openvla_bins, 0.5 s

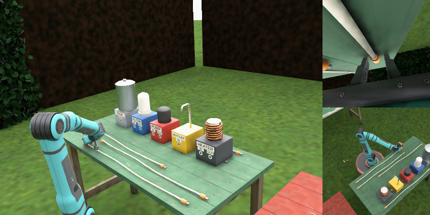R -499 245 2000, -46 47 76, -73 28 -62, 35. Camera 882, -7 -94 -33

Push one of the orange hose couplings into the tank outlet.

128 128 128 128 130 128 1
